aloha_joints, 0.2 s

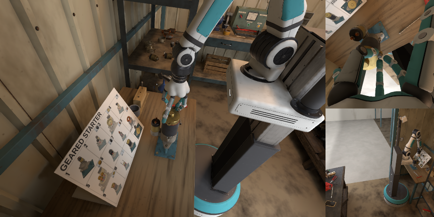R joints -25 17 138 0 25 -164, 375 148 1022, 0 0 -100, -99 -16 0, 19, tips 0 -18 146, 113 -37 129, 11 14 147, -11 14 146, -113 -37 129. Torso joints 832. Camera 325 665 1498, 14 -70 -70, -96 -27 8
[-0.439, 0.303, 2.407, -0.004, 0.432, -2.862, 0.12, 0.000, -0.018, 0.146, 0.113, -0.037, 0.129, 0.011, 0.014, 0.147, -0.011, 0.014, 0.146, -0.113, -0.037, 0.129, 0.832]

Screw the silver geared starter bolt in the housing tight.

[-0.441, 0.310, 2.405, -0.006, 0.427, -2.856, 0.12, 0.000, -0.017, 0.146, 0.114, -0.037, 0.128, 0.010, 0.014, 0.146, -0.010, 0.014, 0.146, -0.114, -0.037, 0.128, 0.832]
